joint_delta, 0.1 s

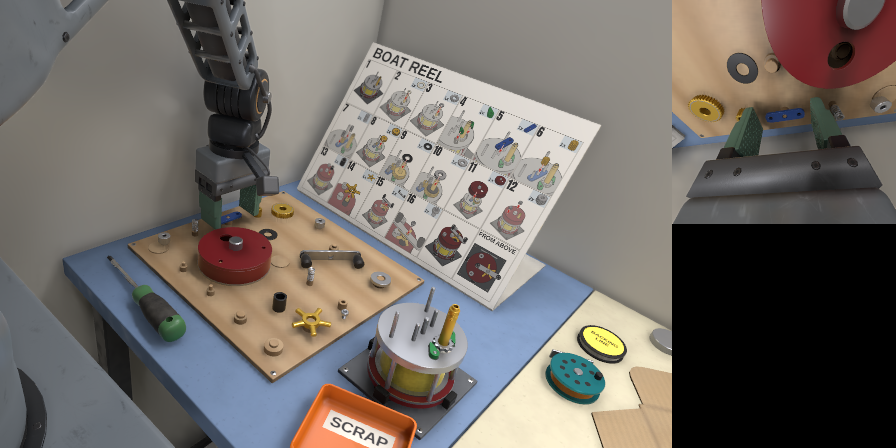R joints -28 58 83 0 39 -59, 522 250 27, 0 0 -100, -100 5 0, 61. Torso joints 519. Base. Camera 58 -277 455, 70 49 -52, 64 -75 15

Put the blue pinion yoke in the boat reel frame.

R500506498500496500500 B500500500
